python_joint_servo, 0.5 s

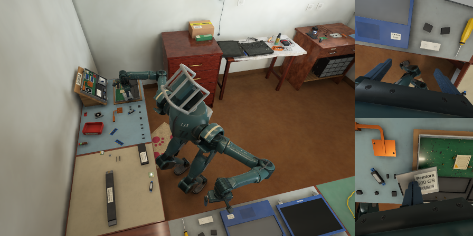R joints 97 131 -87 102 -92 99 -15, 111 -639 79, 1 1 -100, -25 -97 -1, 1. L joints 98 105 -79 123 -81 108 -105, 265 459 141, -1 0 -100, 83 -56 -1, 110. Torso joints 248. Base. Camera 665 589 1228, -45 -49 -75, -73 68 0
right.servo_j([1.688, 2.288, -1.516, 1.773, -1.608, 1.724, -0.263])
right.gripper.move(0.001)
left.servo_j([1.718, 1.829, -1.380, 2.140, -1.412, 1.879, -1.834])
left.gripper.move(0.110)
torso.move(0.248)
base.move(0.000, 0.000, 0.000)

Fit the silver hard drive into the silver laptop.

right.servo_j([1.687, 2.287, -1.515, 1.775, -1.610, 1.724, -0.261])
right.gripper.move(0.000)
base.move(0.002, -0.012, -0.017)
